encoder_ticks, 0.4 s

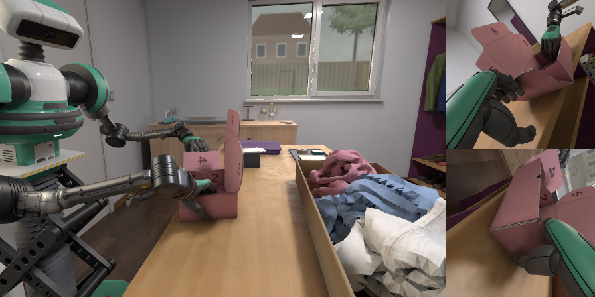R joints 38 19 -20 77 71 -74 -97, 586 -102 816, 44 21 -87, -19 97 14, 5, tips 14 47 124, 20 66 124, 4 68 124, -12 70 122, -27 72 109. L joints -3 42 9 105 104 -55 -66, 473 255 872, 35 -45 -82, -49 66 -57, 54, tips 15 -12 124, 21 -81 126, 4 -82 125, -12 -83 122, -28 -84 109. Torso joints 245. Base. Camera 709 -684 1131, -13 97 -21, 99 13 -1
2485,2267,1823,2920,2860,1208,943,5,14,47,124,20,66,124,4,68,124,-12,70,122,-27,72,109,2019,2524,2156,3247,3233,1420,1294,54,15,-12,124,21,-81,126,4,-82,125,-12,-83,122,-28,-84,109,245,0,0,2048

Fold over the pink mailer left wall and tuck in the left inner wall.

2469,2265,1822,2916,2854,1229,918,0,18,75,109,20,58,122,4,65,123,-12,65,121,-27,70,109,2133,2506,2057,3251,3207,1425,1343,54,15,-12,124,21,-82,126,4,-82,125,-12,-82,122,-28,-85,109,244,0,0,2048
